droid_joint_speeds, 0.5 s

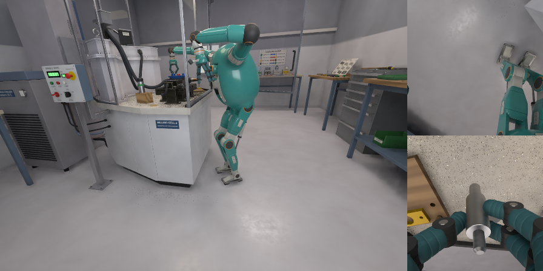R joints 90 105 -72 76 86 -95 6, 405 -674 1040, -7 -32 -95, 97 -23 0, 12, tips 0 -15 145, 12 16 147, -12 14 146. L joints 53 102 -24 125 -71 101 -28, 322 374 1000, -15 7 -99, 28 -95 -11, 126, tips 0 75 145, 12 -74 147, -12 -74 147. Torso joints 445. Base. Camera 595 1422 1067, -22 -90 -37, -97 25 -4

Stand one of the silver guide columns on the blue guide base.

[0.15, -0.09, 0.24, 0.52, 0.03, -0.26, 0.10, 1.00, 0.000, 0.000, 0.000, 0.000, 0.000, 0.000, 0.000, 0.000, 0.000, 0.00, 0.00, 0.00, 0.00, 0.00, 0.00, 0.00, 0.00, 0.000, 0.000, 0.000, 0.000, 0.000, 0.000, 0.000, 0.000, 0.000, 0.000, 0.000, 0.000, 0.000]
